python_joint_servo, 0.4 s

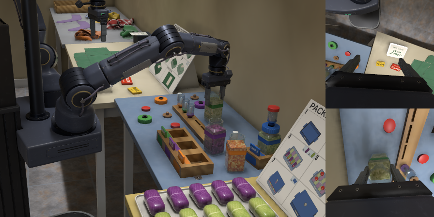R joints 7 59 22 53 -40 76 -71, 639 -209 88, 0 0 -100, -100 3 0, 58. L joints -21 -6 -10 107 -21 84 14, 328 257 285, 0 0 -100, 0 100 0, 110. Torso joints 502. Base. Camera -404 -1517 742, 48 79 -39, 86 -51 3
right.servo_j([0.124, 1.025, 0.379, 0.918, -0.696, 1.335, -1.247])
right.gripper.move(0.058)
left.servo_j([-0.363, -0.112, -0.182, 1.865, -0.367, 1.461, 0.237])
left.gripper.move(0.110)
torso.move(0.502)
base.move(0.000, 0.000, 0.000)

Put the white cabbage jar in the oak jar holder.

right.servo_j([0.122, 1.004, 0.396, 0.910, -0.699, 1.368, -1.244])
right.gripper.move(0.047)
left.servo_j([-0.363, -0.113, -0.182, 1.868, -0.367, 1.460, 0.238])
